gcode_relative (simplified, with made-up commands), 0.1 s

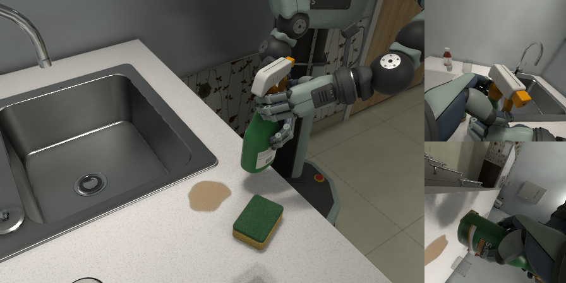R 553 -175 287, 66 -60 -46, 67 74 1, 44, tips 12 12 104, 18 69 105, 4 70 105, -10 70 102. L 543 -167 385, -62 -65 -44, -74 67 4, 57, tips 12 -4 104, 18 -73 105, 3 -73 105, -10 -75 102. Camera 1139 -255 788, -75 -3 -66, -4 100 0

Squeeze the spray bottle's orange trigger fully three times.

T1 G91 G1 X0.0 Y0.0 Z0.0 A0.0 B0.0 C0.0 S29.4
T1 M100 (thumb) 0.9 0.0 -0.1
T2 G91 G1 X0.0 Y0.0 Z0.0 A0.0 B0.0 C0.0 S13.9
T2 M100 (thumb) 0.7 -7.5 -2.5
T2 M100 (index) -0.5 5.0 -0.5
T2 M100 (middle) 0.0 2.7 -0.5
T2 M100 (ring) 0.0 1.4 0.0
